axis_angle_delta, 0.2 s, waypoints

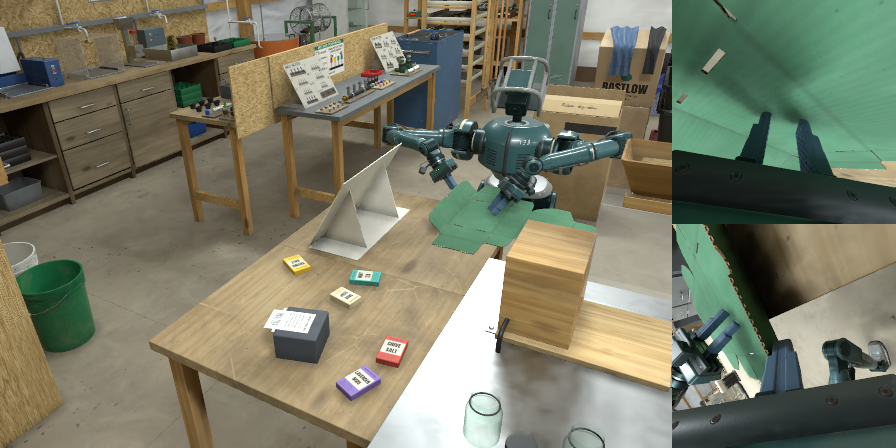R 411 -118 836, 22 68 -70, -21 -67 -71, 0. L 480 51 818, 36 -49 -79, 81 59 0, 30. Base. Camera 2272 485 1696, -75 -47 -46, -51 86 -4

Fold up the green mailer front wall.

right position: 3.6 2.4 1.9; rotation: 0.25 -0.10 0.96 4.2; gripper: 0.0
left position: -0.1 0.0 -1.1; rotation: 0.46 0.88 -0.10 1.0; gripper: 3.1
base: 0.0 0.0 0.0
